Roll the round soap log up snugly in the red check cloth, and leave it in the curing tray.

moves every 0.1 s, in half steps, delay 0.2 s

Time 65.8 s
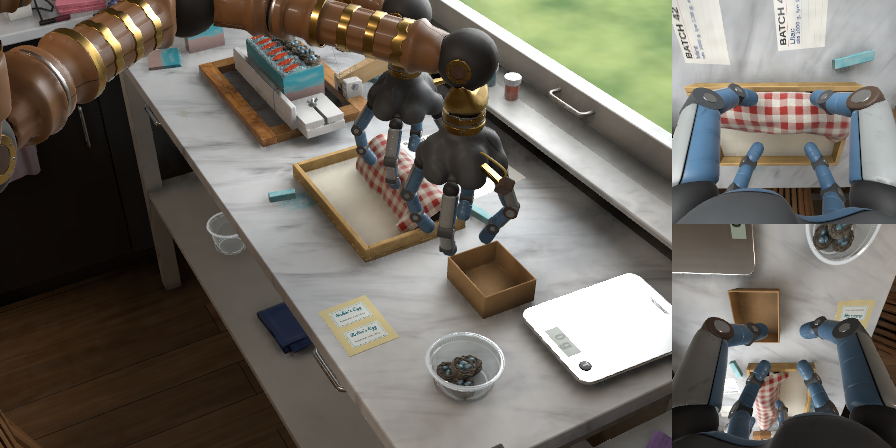C537 R538705523499600500406500533068t500456679i544500679m500543679r456500679e439622554 L523719589500600500594500467104t500562679i562500679m500438679r438500678e428633632

L502518497501500498500
L497518496
L493514496
L491506495
L490498494
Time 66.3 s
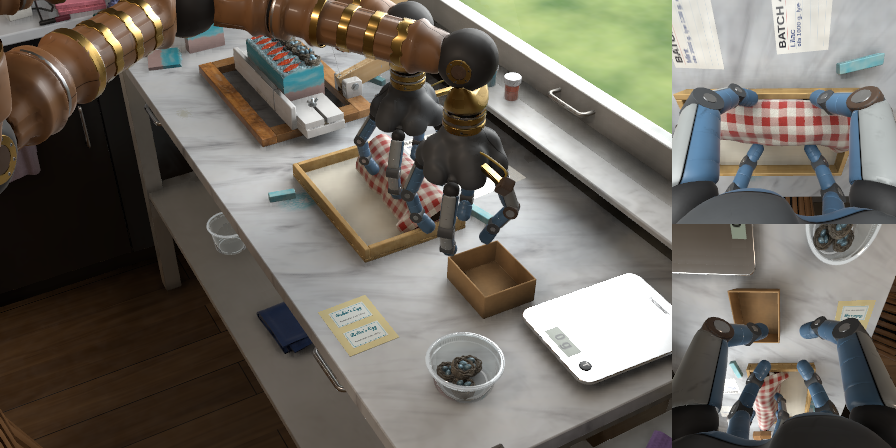C537 R538705523499600500406499533068t500456679i544500679m500543679r456500679e439622554 L524724590500600500594500467104t500562679i562500679m500438679r438500678e429636630

L490494494
L490492494
L488490493
L486490492
L486490492
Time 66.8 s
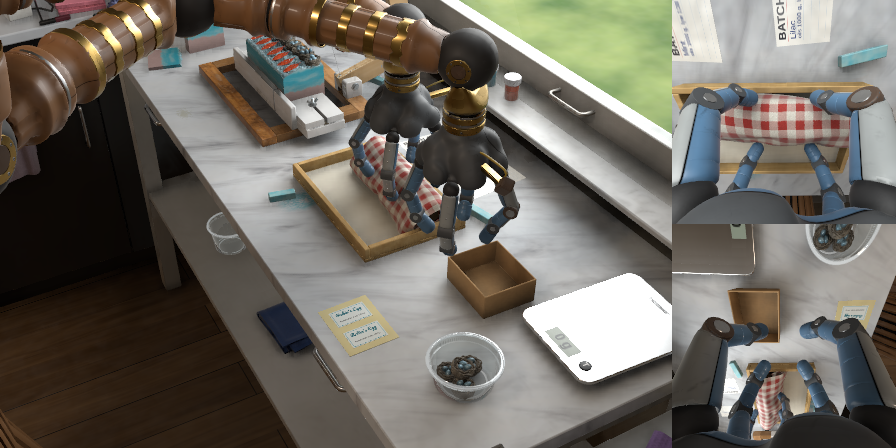C537 R538705523499600500406499533068t500456679i544500679m500543679r456500679e439622554 L521724589500600500594500467104t500562679i562500679m500438679r438500678e427636632

L485490489
L485488489
L484490491
L484490491
L483492490
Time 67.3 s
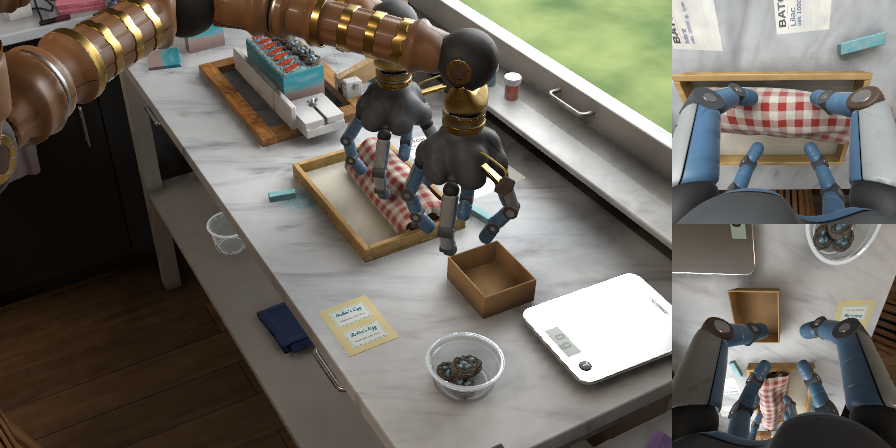C537 R538705523499600500406499533068t500456679i544500679m500543679r456500679e440622554 L517721587500600500594500467104t500562679i562500679m500438679r438500678e426634634

L484492491
L486494492
L489494491
L490494492
L491496495
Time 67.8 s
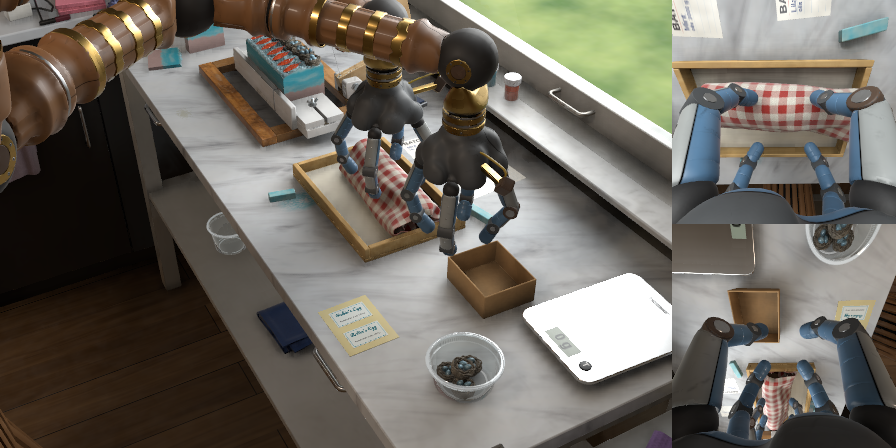C537 R538705523499600500406499533068t500456679i544500679m500543679r456500679e440622554 L513720585500600500594500467104t500562679i562500679m500438679r438500678e424633636

L491496495
L490496494
L491496495
L494498494
Li499499500
